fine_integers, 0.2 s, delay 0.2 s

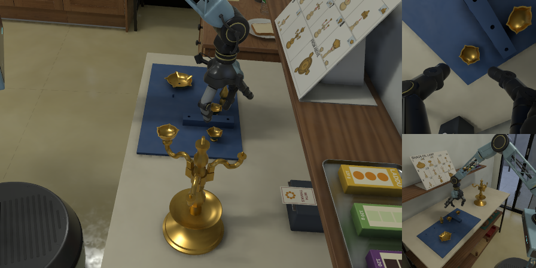R 753 -234 133, -1 0 -100, 88 47 -1, 63, tips 0 -44 176, 30 125 157, 0 42 178, -30 123 159. Camera 301 -1159 906, 31 70 -65, 94 -34 8
75296,-23354,13300,-16050,-26853,106,6336,0,-4424,17621,3035,12456,15687,0,4242,17823,-3034,12275,15880

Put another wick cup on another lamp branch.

75517,-23253,11338,-16087,-26925,43,6387,0,-4465,17626,3034,12461,15681,0,4274,17827,-3034,12496,15665
